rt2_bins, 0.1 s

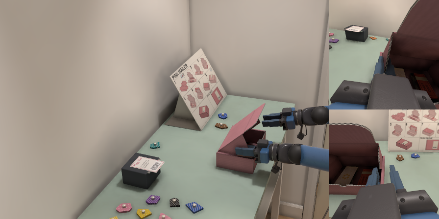R 484 -2 118, 89 37 -25, 42 -89 17, 29. L 459 229 96, 94 32 -14, 32 -95 -2, 6. Base. Camera -292 1345 964, 64 -62 -45, -71 -70 -6

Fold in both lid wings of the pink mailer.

0 127 126 131 119 131 130 154 128 128 128 128 128 128 247 128 128 128
